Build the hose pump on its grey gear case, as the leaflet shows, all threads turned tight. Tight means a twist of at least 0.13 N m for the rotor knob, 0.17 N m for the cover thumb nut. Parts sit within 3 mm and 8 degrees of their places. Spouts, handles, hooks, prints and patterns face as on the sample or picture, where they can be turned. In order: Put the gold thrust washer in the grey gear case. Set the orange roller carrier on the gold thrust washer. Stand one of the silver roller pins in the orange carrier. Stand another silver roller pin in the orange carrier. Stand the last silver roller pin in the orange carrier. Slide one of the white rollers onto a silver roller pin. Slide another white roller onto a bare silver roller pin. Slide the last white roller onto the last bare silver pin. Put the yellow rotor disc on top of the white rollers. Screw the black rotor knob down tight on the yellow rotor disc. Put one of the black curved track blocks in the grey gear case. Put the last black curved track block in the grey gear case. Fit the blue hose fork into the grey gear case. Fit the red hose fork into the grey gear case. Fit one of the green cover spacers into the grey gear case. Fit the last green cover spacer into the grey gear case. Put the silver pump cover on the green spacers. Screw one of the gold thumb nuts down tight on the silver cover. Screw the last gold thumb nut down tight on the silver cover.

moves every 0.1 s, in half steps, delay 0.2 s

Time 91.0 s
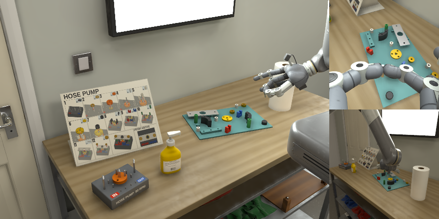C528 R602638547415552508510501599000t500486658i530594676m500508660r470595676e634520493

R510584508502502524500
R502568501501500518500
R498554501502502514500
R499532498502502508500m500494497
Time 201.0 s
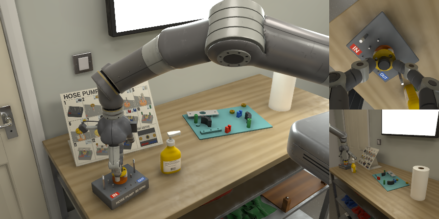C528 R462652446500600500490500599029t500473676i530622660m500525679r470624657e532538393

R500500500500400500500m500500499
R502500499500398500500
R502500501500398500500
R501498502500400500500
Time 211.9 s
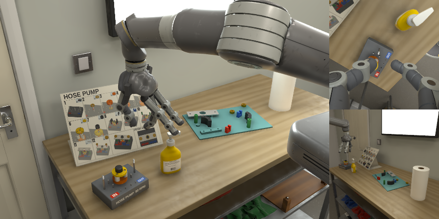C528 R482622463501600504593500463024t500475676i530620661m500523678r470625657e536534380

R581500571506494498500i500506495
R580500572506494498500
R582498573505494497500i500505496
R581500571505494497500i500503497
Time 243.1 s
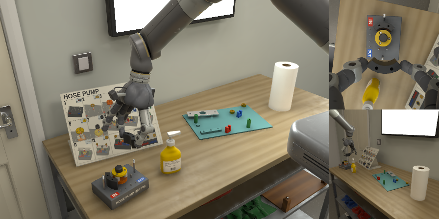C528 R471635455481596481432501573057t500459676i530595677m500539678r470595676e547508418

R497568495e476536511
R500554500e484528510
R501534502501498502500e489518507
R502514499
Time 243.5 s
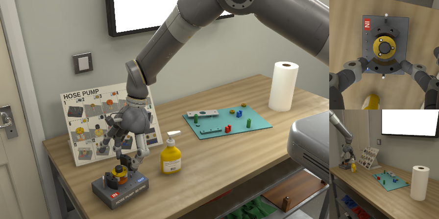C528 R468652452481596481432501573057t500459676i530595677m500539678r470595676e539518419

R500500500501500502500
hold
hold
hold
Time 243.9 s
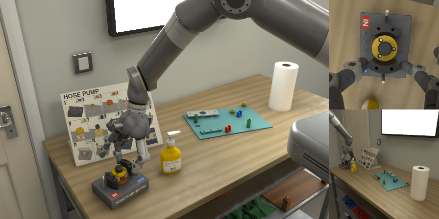C528 R468655452480596481431500573057t500459676i530595677m500539678r470595676e538521420

hold
R502502501
R502504501502500499500
R502508499
R501510498
R500510500
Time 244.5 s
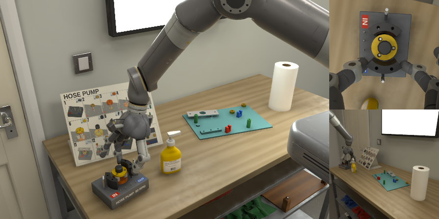C528 R468656452480596482431500573057t500459676i530595677m500539678r470595676e538521420

R501510502
R502512499
R500512500
R501512502
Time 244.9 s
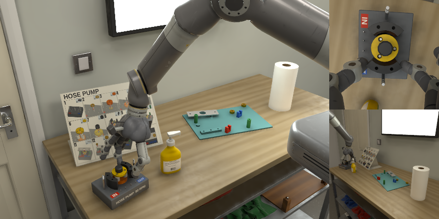C528 R468658452480596482431500573057t500459676i530595677m500539678r470595676e537522420

R501512502
R500512500
R500512500
R500516500
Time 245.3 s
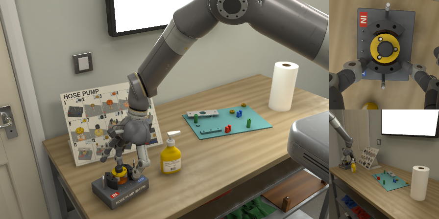C528 R468660452480596482431500573056t500459676i530595677m500539678r470595676e536524421

hold
R498502501
R500502500
hold
hold
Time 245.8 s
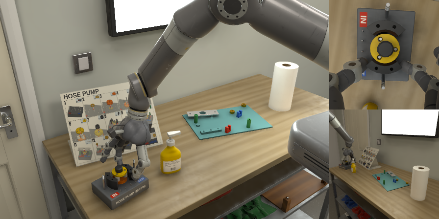C528 R468660452480596482431500573056t500459676i530595677m500539678r470595676e536524421

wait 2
Rt500523494m500466489
R502502499t500511498m500483497
R502500499t500499500m500500501
Rt500498500m500501500
Rt500497500m500502500
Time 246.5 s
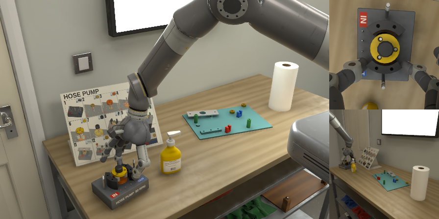C528 R468660452480596482431500573058t500459676i530595677m500540678r470595676e536524421

Rt500497500m500503500
Rt500495500i500510495m500504500r500510495
R500492500t500496500i500517491r500519489
R500482500i500517490r500520488
R500474500i500514490r500518488
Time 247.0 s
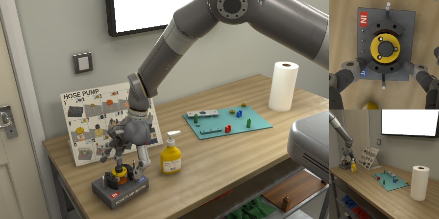C528 R469660452480596482431500573066t500455676i530597676m500543678r470597675e536524421

R500474500i500510492r500511492
R500484500i500511491r500507494
hold
Rr500504496
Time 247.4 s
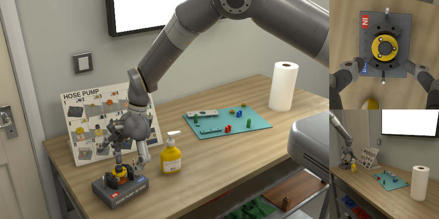C528 R468656452480596482431499573070t500452676i530617664m500545678r470622660e538521420

hold
R501496502500498500500t500504500i500501499m500496500r500504496
R501474502499496498500t500512500m500488500
R502448501501494498500t500512500m500488500
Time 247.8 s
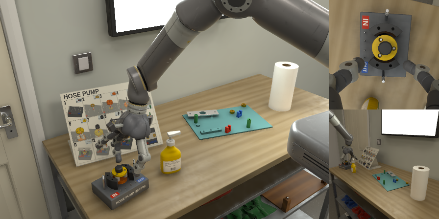C528 R468655452480596482431500573070t500452676i530624658m500545678r470621661e538520420

R506422507501488498500t500512500m500488500
R514406513503484497500t500512500m500488500
R524402529503480497500t500512500m500488500e536452496
R538408540503478497500t500508500m500498500
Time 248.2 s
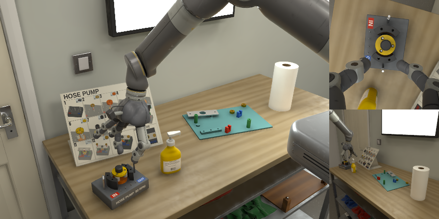C528 R469642453483597482426500568043t500465676i530624657m500531678r470620661e542515419

R552426554505478495500t500505499i500498502m500493498r500504496
R562444568505478495500t500503500i500501500m500496500r500505495
R568464575505476495500t500503499i500499500m500494498r500505496
R573478578505476495500t500510497i500496503m500487495r500502498
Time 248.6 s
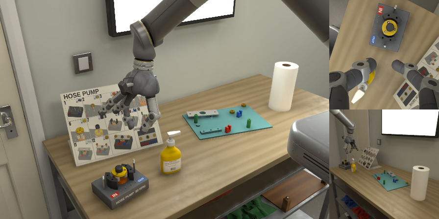C528 R479624463488598483416499555025t500474675i530624658m500522677r470619662e550504420

R575490577505474497500t500501500i500500499m500499500r500505496
R575498579505474497500t500505498i500502498m500492498r500502498e517490533
R576500581505474497500t500498502i500507494m500506503r500505495e515494531
R575500579507474496500t500502500i500505495m500497500r500503497
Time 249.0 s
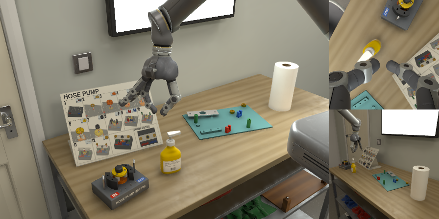C528 R495619479493599485407499538012t500479674i530618663m500515676r470620661e557499428

R575500579508474498500t500498502i500505496m500506503
R575500577508474498500i500505496r500503497
R575500577508474498500
R573500578508472498500i500503497m500502500r500503497
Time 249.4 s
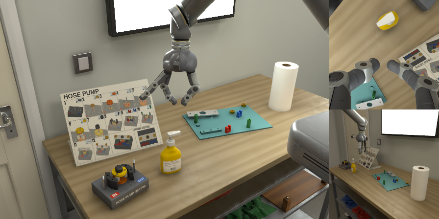C528 R512619497497599489402499518014t500479675i530620661m500517677r470619662e562497436

R575500579508472498500r500503497e519500532
R575500579508474500500r500503497e519500532
R575500577506474500500e524498535
R575498579506472500500r500505496e527500538
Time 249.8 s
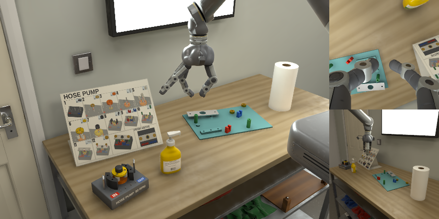C528 R530620514500600494400500497018t500478676i530624657m500519678r470617664e567497444

R575500579508472500500r500506495e527500538
R575500577509474502500r500506495e529502540
R575500577507474502500r500505496
R577500579507474502500r500505496
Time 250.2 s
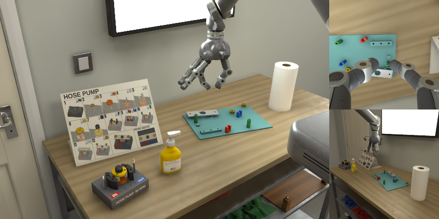C528 R546619531500600499403500476018t500478676i530625657m500520678r470619662e573497452

R575504579507476502500r500504496
R575510577507476502500
R572524576507476502500r500503497
R569540572507476502500r500505496e530528556
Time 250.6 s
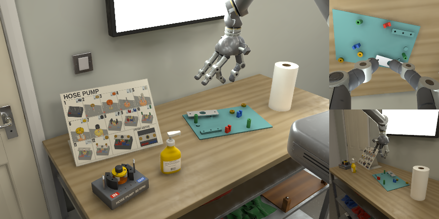C528 R561620546498600503409500460018t500478676i530625657m500520678r470622659e581498462

R560558562507478504500e526536557
R548576549505478505500r500503497
R536592534505480505500
R523598523505480505500
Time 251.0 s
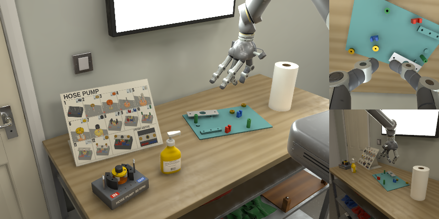C528 R578631563495600507419500442018t500478676i530625657m500520678r470625657e588505475

R511592511505482503500
R503580503505486503500
R498564499505490503500
R498548499502494501500e500524516
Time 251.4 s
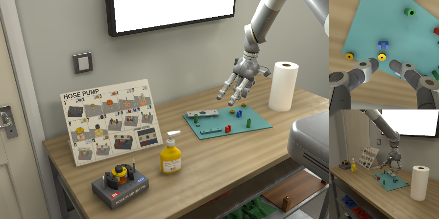C528 R583651567491599508428499430018t500478676i530625657m500520678r470625656e594516487

R500524500e498514507
R499508498501498502500e501504502
Re502498499
R500498500
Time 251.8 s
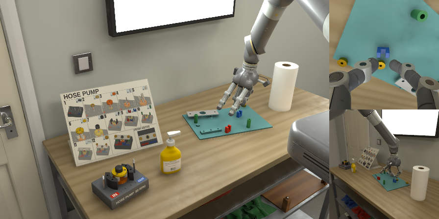C528 R583660567490599509431500427018t500478676i530625657m500520678r470625656e595521491

hold
hold
hold
hold
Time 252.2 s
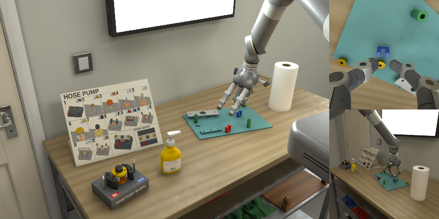C528 R583660567489599509431499427018t500478676i530625657m500520678r470625656e595521491

hold
R498512499
R498526499
R500528500
R500522500
hold
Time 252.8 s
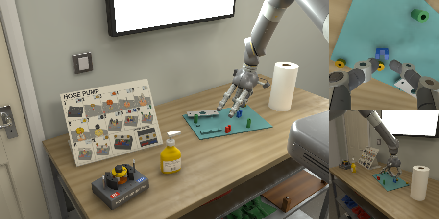C528 R582662567489599509431499427018t500478676i530625657m500520678r470625656e595523492

hold
R502500499
R502502499
hold
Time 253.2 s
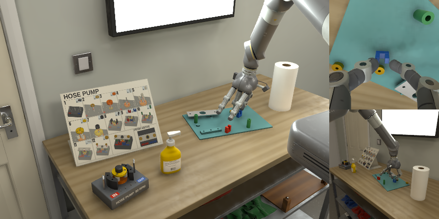C528 R582665567489599509431499427018t500478676i530625657m500520678r470625656e595525493

hold
Rt500505500m500495500
hold
Rt500505500m500495500
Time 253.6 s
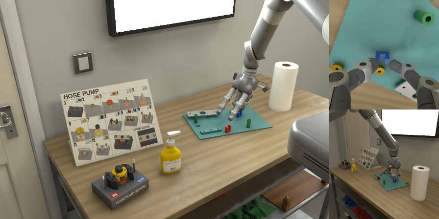C528 R582665567489599509431500427018t500478676i530625657m500520678r470625656e595525493

Rt500505500m500495500
Rt500506500m500495500
Rt500505500m500499500
Rt500501500m500499500
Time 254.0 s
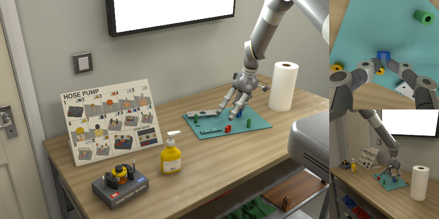C528 R582665567489599509431500427008t500483676i530625657m500514678r470625656e595525493

Rt500505497i500498502m500490496r500497502
Rt500511494i500493506m500480491r500493506
Rt500517492i500493506m500473486r500493506
Ri500492506r500492506
